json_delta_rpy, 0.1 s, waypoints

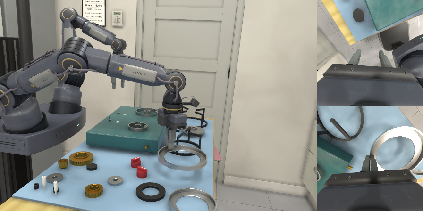R 657 -185 935, 0 0 -100, 67 -74 0, 3. L 276 330 1030, 0 0 -100, -47 -88 0, 54. Base. Camera 763 -989 1274, -18 95 -24, 98 20 5

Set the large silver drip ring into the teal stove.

{"right": {"position": {"x": -45.4, "y": 86.7, "z": 56.5}, "rotation": {"roll": -0.5, "pitch": 0.2, "yaw": -0.4}, "grip": 0.00}, "left": {"position": {"x": 0.2, "y": 0.5, "z": -0.6}, "rotation": {"roll": -0.1, "pitch": 0.1, "yaw": 0.4}}, "base": {"forward": -0.3, "left": 0.4, "turn_left": 0.0}}
